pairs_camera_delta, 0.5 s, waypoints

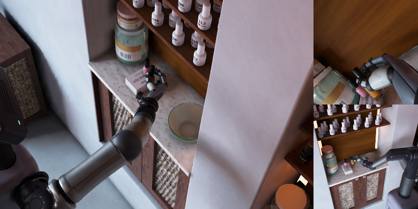R -15 -111 1852, -34 -80 50, 94 -24 25, 13, tips 12 26 104, 20 53 105, 5 50 105, -8 35 47. Camera 1587, 3 -56 -83

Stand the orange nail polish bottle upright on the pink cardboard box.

position x=-39 y=-14 z=-2 rotation rx=+14.0 ry=+16.9 rz=+10.5 grip=-13 thumb thumb_x=+3 thumb_y=+15 thumb_z=-4 index index_x=-1 index_y=-8 index_z=-3 middle middle_x=+0 middle_y=-9 middle_z=-4 ring ring_x=+0 ring_y=+1 ring_z=+0
